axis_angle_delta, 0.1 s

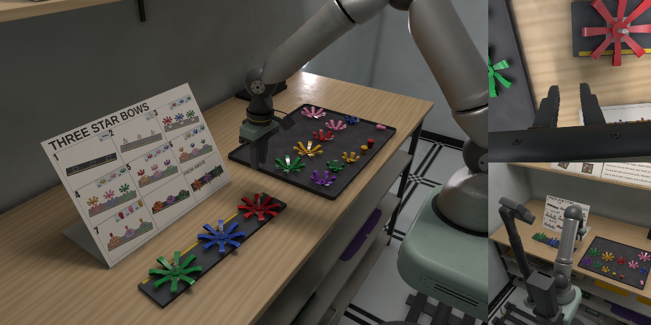R 539 120 896, 1 0 -100, 3 100 0, 24. Camera 50 863 1455, 49 -68 -53, -81 -59 0

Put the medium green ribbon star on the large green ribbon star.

position: 0.9 -4.7 0.1; rotation: -0.16 0.27 0.95 1.6
